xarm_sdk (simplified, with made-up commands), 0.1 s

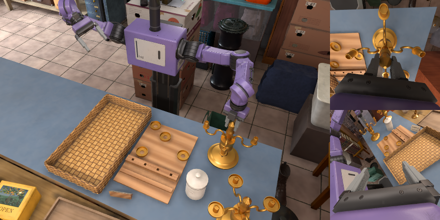R 399 -153 434, 17 74 -66, 88 -41 -24, 94. L 474 576 241, 0 1 -100, 22 98 1, 33. Base. Camera 1272 596 1101, -64 -28 -72, -40 92 1
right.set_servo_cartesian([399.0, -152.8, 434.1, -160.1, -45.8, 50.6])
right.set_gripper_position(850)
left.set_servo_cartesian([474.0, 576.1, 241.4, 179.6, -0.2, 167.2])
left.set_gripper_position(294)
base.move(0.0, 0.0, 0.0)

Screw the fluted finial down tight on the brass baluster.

right.set_servo_cartesian([399.2, -152.6, 434.0, -160.1, -45.8, 50.5])
left.set_servo_cartesian([474.1, 576.1, 237.2, 179.7, -0.2, 164.7])
left.set_gripper_position(206)
